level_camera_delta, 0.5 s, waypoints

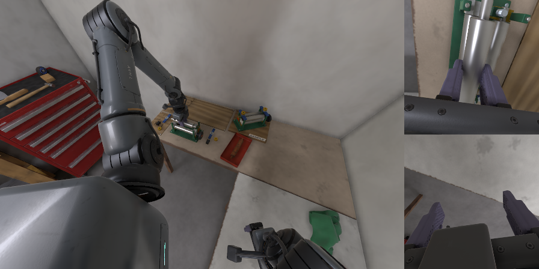R 154 511 -28, 0 100 0, 15 0 -99, 94. L -119 637 591, 6 99 13, 41 -14 90, 29. Base. Head 82 52. Camera 754, 0 79 61, 100 0 0

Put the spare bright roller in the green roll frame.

R500500501 L500510501500500500471 B500500500 E499500
